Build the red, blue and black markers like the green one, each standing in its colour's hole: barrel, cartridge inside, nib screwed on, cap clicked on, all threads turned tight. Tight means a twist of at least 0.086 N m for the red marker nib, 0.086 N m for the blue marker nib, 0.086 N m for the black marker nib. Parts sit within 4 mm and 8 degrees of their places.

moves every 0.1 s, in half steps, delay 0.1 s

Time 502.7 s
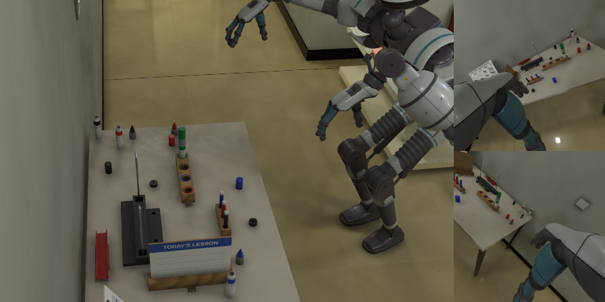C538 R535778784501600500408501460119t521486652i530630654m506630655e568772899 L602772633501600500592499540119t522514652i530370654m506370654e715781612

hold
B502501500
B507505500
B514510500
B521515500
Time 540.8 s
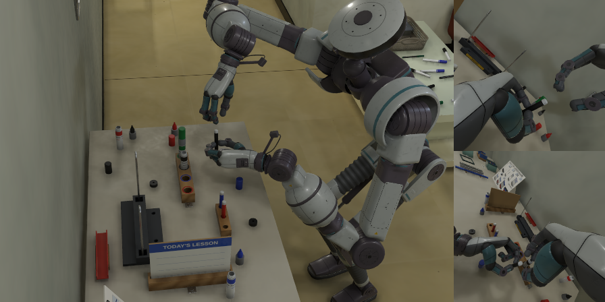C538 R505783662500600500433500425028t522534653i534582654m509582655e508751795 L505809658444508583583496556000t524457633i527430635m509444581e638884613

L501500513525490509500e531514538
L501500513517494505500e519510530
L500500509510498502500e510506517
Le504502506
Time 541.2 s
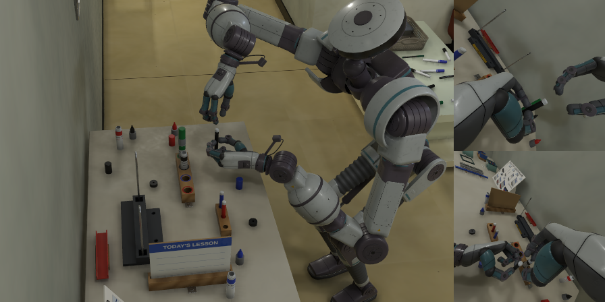C538 R505783662500600500433500425028t522534653i534582654m509582655e508751795 L505809661441497581581492559000t524457633i527430635m509444581e642886619

hold
hold
R501514494
R501528487
R502536486
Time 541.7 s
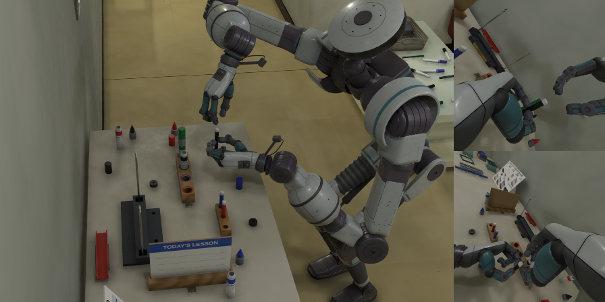C538 R506786661500600500433500425028t522534653i534582654m509582655e507752794 L505809661441497581581492559000t524457633i527430635m509444581e642886619

R502538486
R501536492 L500500500
R501530498t500502500i500499500m500498500
R499518502t500505500i500496500m500495500
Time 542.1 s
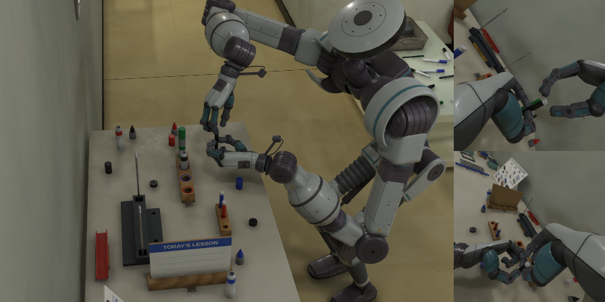C538 R506793659500600500434500425028t522534653i534582654m509582655e506756792 L505809660441497581581492559000t524457633i527430635m509444581e642886619

R500508500m500495500
Rt500504500i500496500m500494500
Rt500504500i500496500m500494500
R500500500t500504500i500496500m500494500
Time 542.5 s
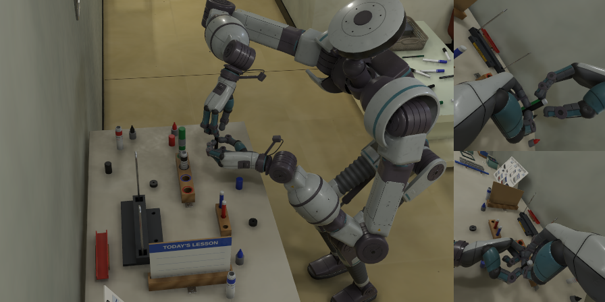C538 R506795659500600500433500425017t522539653i534578654m509576655e506756792 L505809660441497581581492559000t524457633i527430635m509444581e642886619

Rt500504500i500496500m500494500
Rt500504500i500496500m500494500
Rt499504500i500496500m500494499 Lt501497499
Rt499500500i500495500m500499499
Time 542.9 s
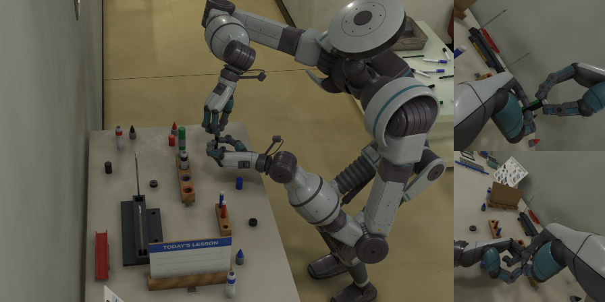C538 R506795659499600500433500425007t522543653i534573654m509570655e506756792 L505809661441497581581492559000t524457633i527430635m509444581e642886619

Ri500495500
Ri500495500
Ri500495500
Rt500505499i500500499m500497499
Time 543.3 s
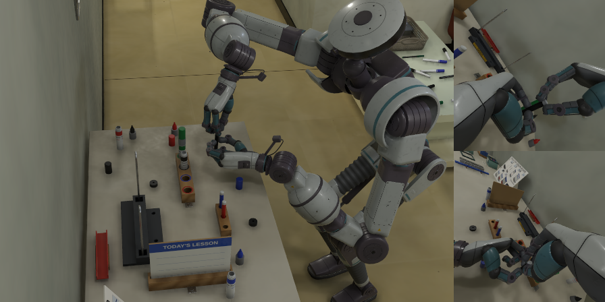C538 R506795659499600500433500425005t521542653i534567655m509570655e506756792 L505809661441497581581493559000t524458633i527430635m509444581e642886619

hold
Rt500505499i500501499 Li501503499
Rm499496499 Lt500499500i500501500
Lt500501500i500499500
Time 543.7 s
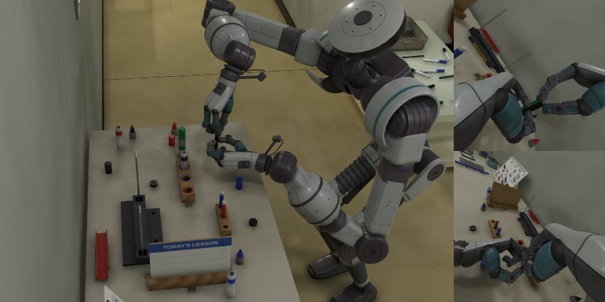C538 R506795659499600500433500425003t522544653i534567654m510570655e506756792 L505809661441497581581492559000t524458633i527430635m509444581e642886619

hold
Lt500501500
Lt500501500i500499500
Lt500503500i499497500
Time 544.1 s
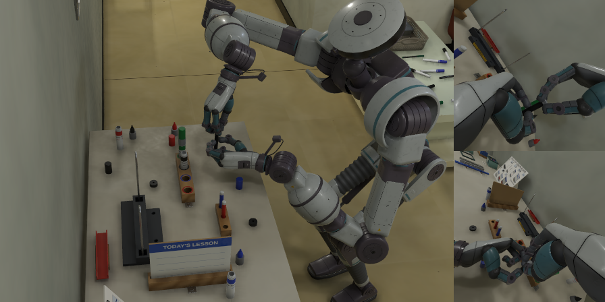C538 R506795659499600500433500425003t522544653i534567654m509569655e506756792 L505809661441497581581492559002t524459633i527428635m509444581e642886619

Lt501508500i499492500m500501504
Lt501509500i499489500m500501507
Lt500506500m500501509
Lt500501500m500500507
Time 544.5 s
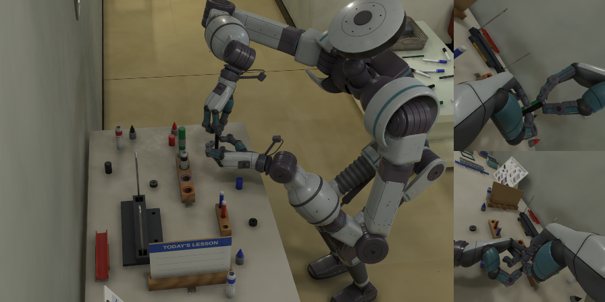C538 R506795659499600500433500425003t522544653i534567654m509569655e506756792 L505809660441497581581492559014t525467633i526419635m509446586e642886619

Lm500500505
L501500498m500500503
L510498487e512494468
L521498472e522490449
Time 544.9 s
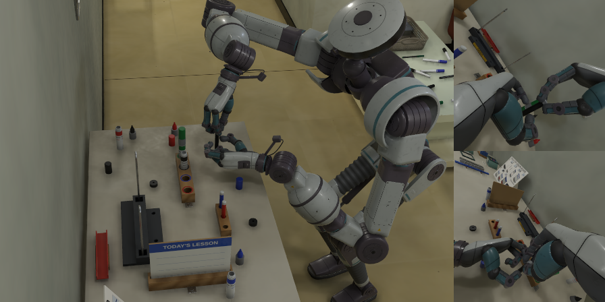C538 R506795659499600500433500425003t522544653i534567654m509569655e506756792 L505809660441497581581492559015t524467633i526417635m509446592e643886616

L528496462e531490450
L531494459e534490456
L533482454e530486452
L536470452e523484447
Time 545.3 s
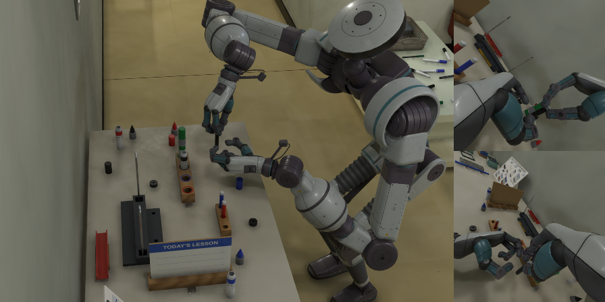C538 R506795659499600500433500425003t522544653i534567654m509569655e506756792 L511808652441498581581492559015t524467633i526417635m509446592e650883606

L532468457e516484453
L523476468e513486464
L512486483e507492479
Le503498493
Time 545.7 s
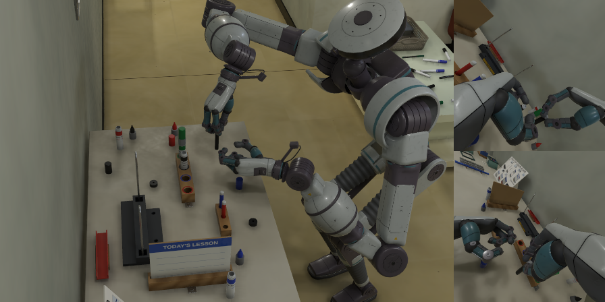C538 R506795659499600500433500425003t522544653i534567654m509569655e506756792 L517802644441498581581492559015t524467633i526417635m509446592e653880598

hold
hold
hold
Lt500503505i499495507m500500506
Lt500516515i500481517m499498525
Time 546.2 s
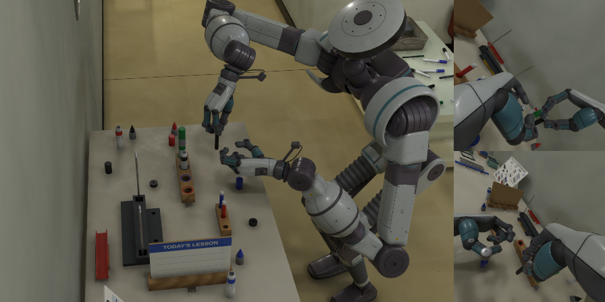C538 R506795659499600500433500425003t522544653i534567654m509569655e506756792 L517801643441497581581492559016t524467634i526415637m509446594e653880598

Lt501533519i501464518m498473550
Lt500536514i504462510m500433553
Lt499531504i506478502m501435535
Lt497517499i507493500m503453512
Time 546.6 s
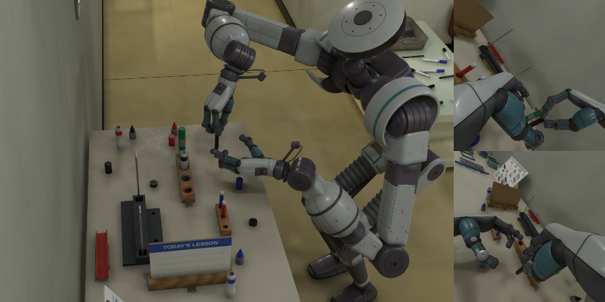C538 R506795659499600500433500425003t522544653i534567654m509569655e506756792 L517801644441497581581492559109t524509653i530375655m508384655e653880598

Li505497499m502479500
Lt498503499m501490499
hold
hold
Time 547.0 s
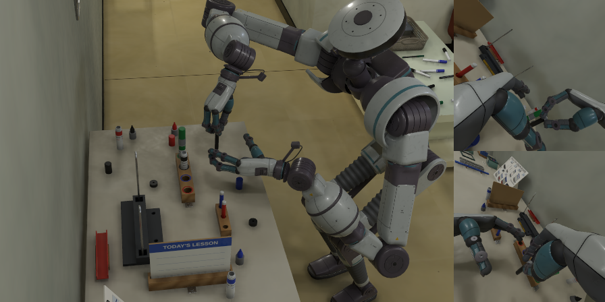C538 R506795659499600500433500425003t522544653i534567654m509569655e506756792 L517801644441497581581492559119t522514652i534370653m509370654e653880598

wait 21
R500484500
R497466501
R486454498e503476497
R466456494501498498500e501478498
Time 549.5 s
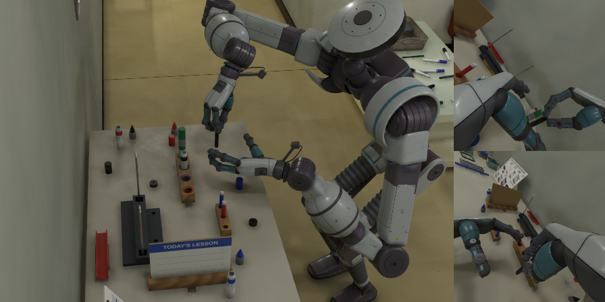C538 R505790659499600500434500425003t522544653i534567654m509569655e506753792 L517801644441497581581492558119t522514652i534370653m509370654e653880598

R439470491
R416488487500498500500
R408498486 L498502499
R413502488499498502500t498504499
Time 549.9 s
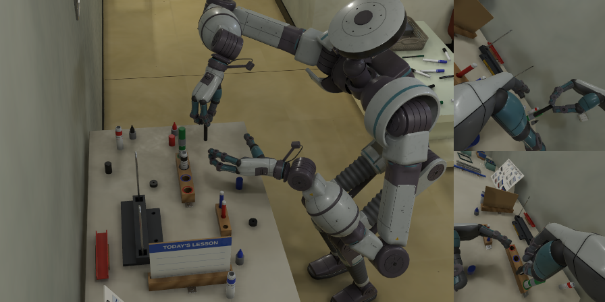C538 R491785657500600501435501424003t522544653i534567654m509569655e505754790 L517801644441498581581492559119t522514652i534370653m509370654e653880598

R436506492499498502500m500496498e495508491
R461512494t499505499i499499500e498504499
R484508497
Rt499503499
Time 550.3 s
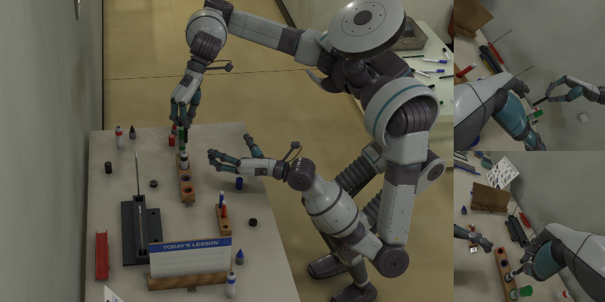C538 R479786655500600500436500424002t521545653i533566654m509569655e504755788 L517802643441498581581492559119t522514652i534370653m509370654e653880598

R500500500
Rt499504499
hold
hold
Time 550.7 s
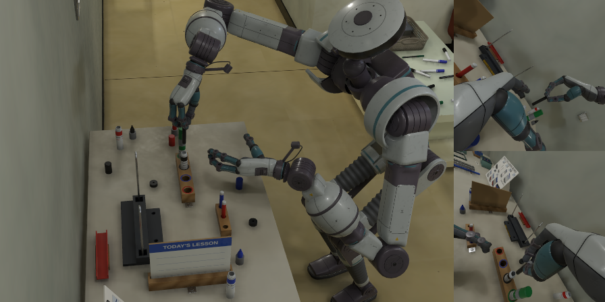C538 R479786655500600500435500424003t521544653i533566654m509569655e504755788 L517801643441497581581492559119t522514652i534370653m509370654e653880598

hold
hold
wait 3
Rt499505498
hold
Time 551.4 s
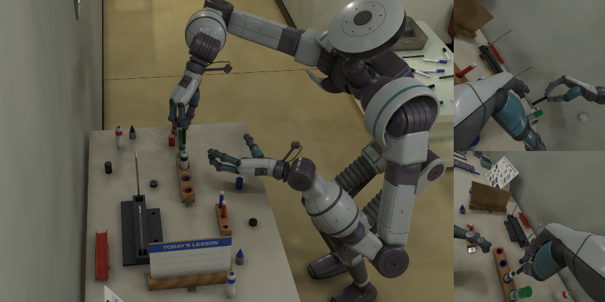C538 R479786655500600500435500424002t521544653i533566654m509569655e504755788 L517801643441497581581492559119t522514652i534370653m509370654e653880598

hold
hold
hold
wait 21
R502518496
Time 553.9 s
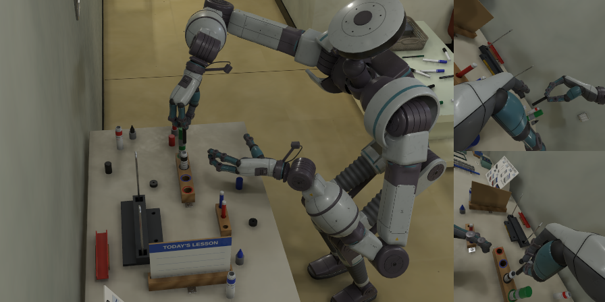C538 R479786655500600500435500424002t521544653i533566654m509569655e504755788 L517801643441497581581492559119t522514652i534370653m509370654e653880598

R503534493
R503536493
R501528494
R497522497
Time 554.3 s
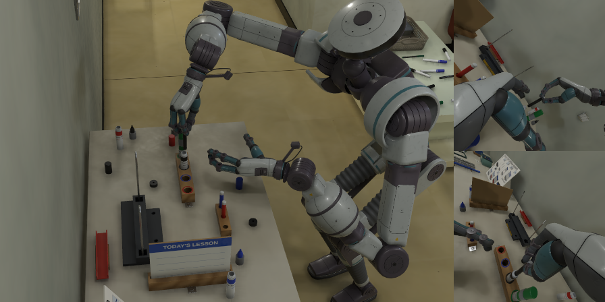C538 R479793653500600500435500424002t521544653i533566654m509569655e503758788 L517801643441498581581492559119t522514652i534370653m509370654e653880598

R495520498
R494520499
R497524501
R501536503
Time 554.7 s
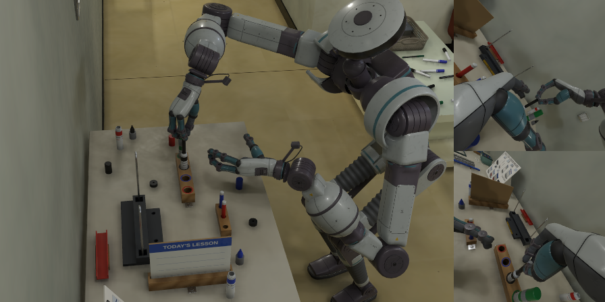C538 R478798653500600500435500424002t521544653i533566654m509569655e503760788 L517801643441498581581492559119t522514652i534370653m509370654e653880598

R500548504
R500556504e503518512
R500554504
R501540503
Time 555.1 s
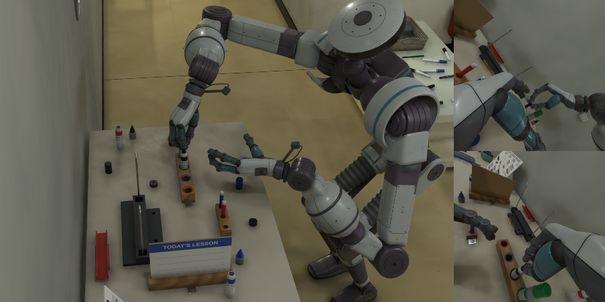C538 R478809654500600500435500424002t521544653i533566654m509569655e504764790 L517802643441498581581492558119t522514652i534370653m509370654e652880598

R502526501t500505499i500499500m500495498
R500512500
hold
hold
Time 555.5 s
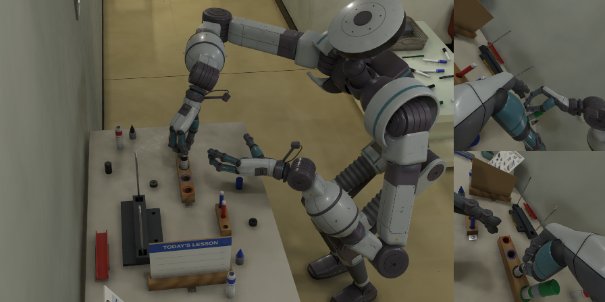C538 R478813654500600500435500424002t521544653i533566654m509569655e504766790 L517801643441497581581492559119t522514652i534370653m509370654e652880598

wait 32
Rt500503500m500497499 L494492499490506502500t500492501i500507501m500504500
R500498500t500499500m500499500 L487484499479514504500t500488501i500511501m500507500
R500498500i500501500m500501500 L488486497472518503500t500486501i500512501m500510500
L491492496471518502500t500488500i500511500m500511500
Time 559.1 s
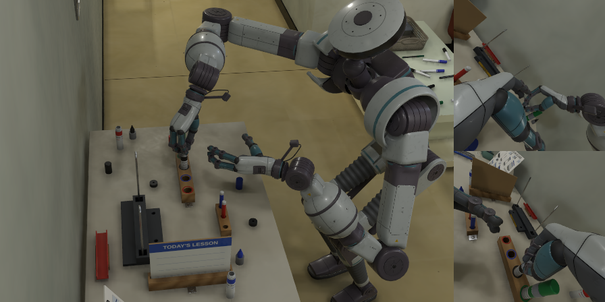C538 R478812654500600500435500424004t522543654i533566654m510569655e504766790 L515800644448507585585501552103t522503653i533381655m509377654e648873584

R500500500t500499499i500502500m500501499 L494494499470520504500t499489500i500510500m500511500
R498498499t500499500i500502500m500502500 L494494499470520504500t499489500i500511500m500511500
R497498497t500495500i500507500m500506500 L492496499470520504500t500489500i500511500m500511500
R497494497t500492500i500511500m500510499 L492496499470522504500t500489500i500511500m500511500
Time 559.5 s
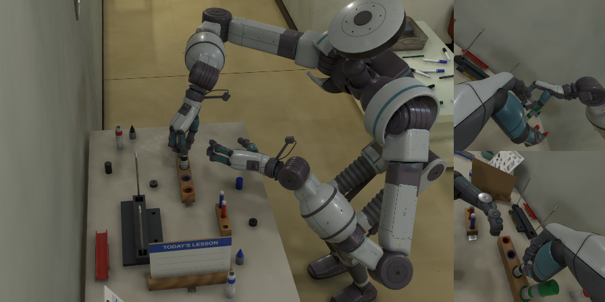C538 R478812654500600500435500424007t521542653i533568654m510571655e504766790 L515799644459523588591513539080t521491653i533392655m509389654e643859564

R499480497t500492500i500512501m500510500 L492496499471522502500t500489500i500511500m500511500
R500462500t500501500i501503501m499500500 L492496499469520502500t500490500i500511500m500511500
R498438505500502500500t500501500i501502501m499500500 L493494501468520503500t500491500i500511500m500511500
R491424511500506500500t500497500i500504500m500503500 L493494501470520504500t500492500i500511500m500511500
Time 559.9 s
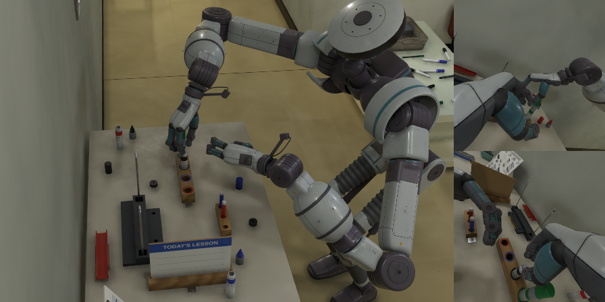C538 R478804654500600500435500424020t521537653i534578655m509578655e503763789 L513800644473545585596523518050t521477653i533408655m509404654e636844552

R473428532500510500500t500494500i500507500m500507500e510466513 L493496501470520504500t500492500i500505500m500511500
R455448552500512500500e518476534 L491498500470520504500t500498500i500505500m500505500
R442482568500512500500e523498547 L489496504471520502500t500498500m500505500
R435516574500512500500e524516550 L490498507471520502500t500501500i500501500m499500500
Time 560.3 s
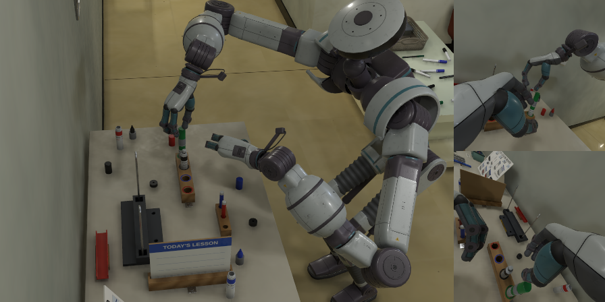C538 R471793662499600500430500429032t521532653i534584655m509585655e507759795 L512800643483560578596527500036t521471653i533415655m509414654e627833546

R435536574500510500500e526520551 L489498504468520503500t500497500i500501500m500502500
R438542571500510500500e526518546 L492500503468520503500t500499500
R439540569500510500500 L492496503470520504500m501500500
R441542570500508500500 L493498506471520502500t500496499i500502499m500502499
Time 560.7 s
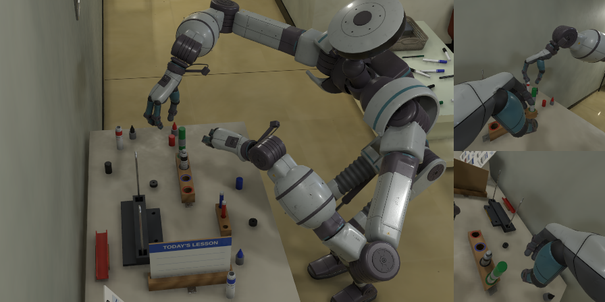C538 R457800678500600500424500435033t521531653i534585655m509585655e512763805 L511800644492576564594527480033t521470653i533416655m509416654e617825545

R438542571500508500500 L491498505471520502500t500499500i501500500m500501500
R438542571500510500500 L491498505470520504500t500498500i500501500
R438542571499510502500 L493500506470520504500t500496500i500502500m500502500
R439542569501508503500e519510526 L495500507470520504500t500500501i500499500m500500501
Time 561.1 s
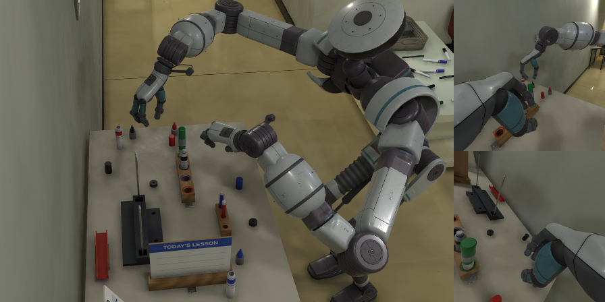C538 R442811695501600500420500440033t521531653i534585655m509585655e517768813 L509801644499590544588522457029t521467653i534418654m509417654e607817545

R442540568502508501500e515506520 L496500505468520503500t500501500m500499500
R445538566500508500500e515510520 L496500505469520502500
R459536548499506502500e511512514 L495500507471520502500
R475530526499504502500e506508507 L495500507470520504500
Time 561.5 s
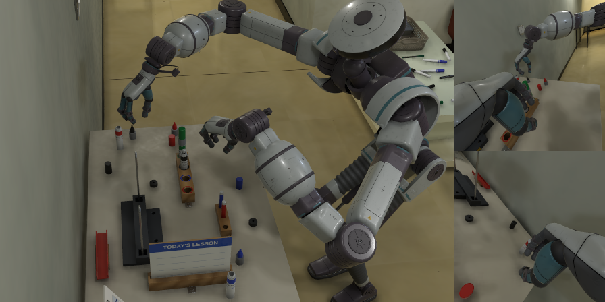C538 R431819708501600500417501444033t521531653i534585655m509585655e520770816 L509801644501597525580514442031t521468653i534416654m509416654e597808547

R489514510 L495500507470520504500
R498506504 L498504505472518503500
L494506504480514502500
L489514504488508501500
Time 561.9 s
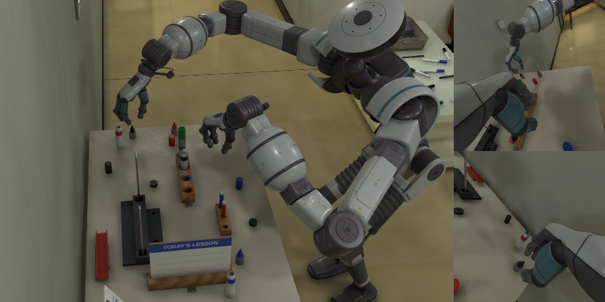C538 R429821710500600500416500445033t521531653i534585655m509585655e520770817 L507802645501600502570501429032t521468653i534416654m509416654e589802549

L493510501495504502500
L497504501
L500500500500500500500
hold
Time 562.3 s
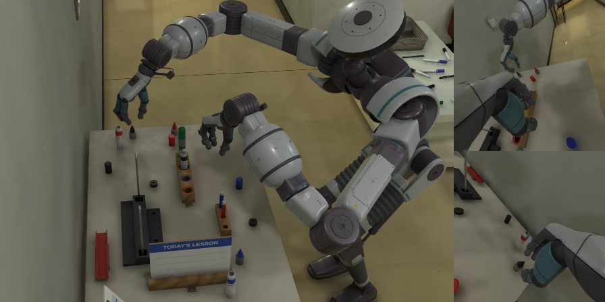C538 R429821710500600500416500445033t521531653i534585655m509585655e520770817 L506804645500600500569500428032t521468653i534416654m509416654e588802550

R501502498
R497510492 L493498501500506504500
R494522484 L487498501500512511500
R493532486 L487502501500520515500
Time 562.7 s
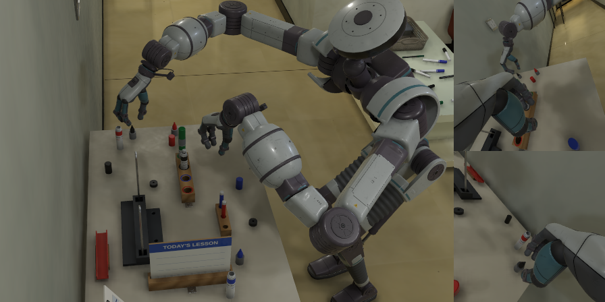C538 R429825708500600500416500445033t521531653i534585655m509585655e519771816 L504803645495600500564503423032t521468653i534416654m509416654e588802550

R496538489 L491504500498526519500
R498540495 L496506500499528522500
R500540500 L496508500499528522500
R501536503 L494510499499528522500
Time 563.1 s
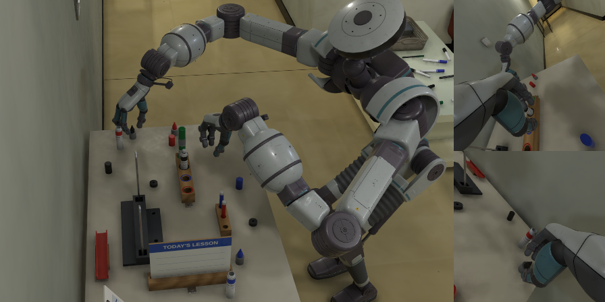C538 R428833707500600500416500445033t521531653i534585655m509585655e519774814 L502805645479598502545511412032t521468653i534416654m509416654e591807550

R500530500t500503500i500497500m500498500 L491510500499528522500
R500518500t500506500i500494500m500494500 L491514500500528520500
R500506500i500494500 L489514500500528520500e514520497
R500502500t500505500i500494500m500494500 L489516500499528522500
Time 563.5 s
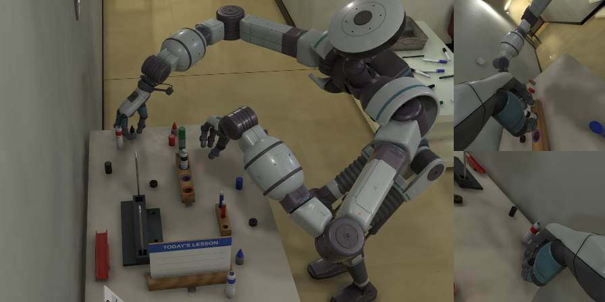C538 R428837707500600500416500445023t521536653i534580655m509580655e519775815 L500807646467594507526516405032t521468653i534416654m509416654e594811550

Rt500504500i500494500m500494500 L487516499499528522500
Rt500504500i500494500m500494500 L487516499499528522500
Rt500499500i500494500m500500499 L489516500499528522500
Rt500504499i499498499m500497499 L489516500499528522500
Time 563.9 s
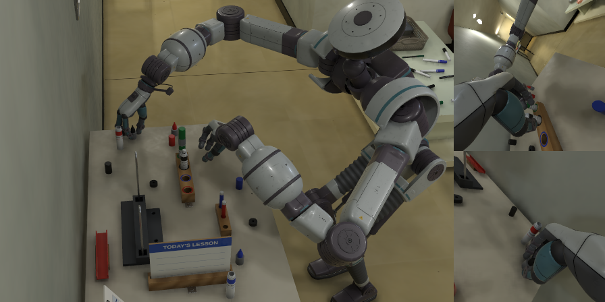C538 R428837707500600500416500445018t521537654i534574655m509577655e519775814 L497810646454587515502518402032t521468653i534416654m509416654e596817551

Rt501511497i499496498m500495497 L487516499500530520500
Rt501515496i499496498m500493498 L486516498499530522500
Ri499495498 L486518498499528522500
L487516499499528522500
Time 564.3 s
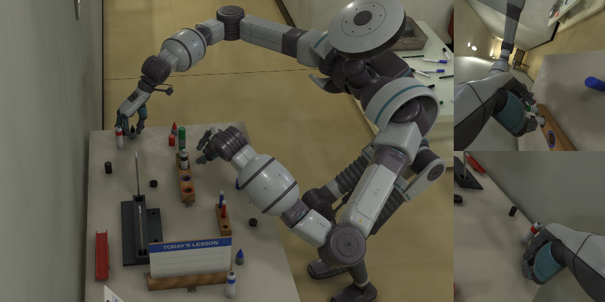C538 R428837707500600500416500445016t522538653i534574655m509576655e519775814 L494813646445579526478517404032t521468653i534416654m509416654e597822554

L487516499499528522500
Rt501512497 L487516501499528522500
L487516499497528521500
L487516499497528521500
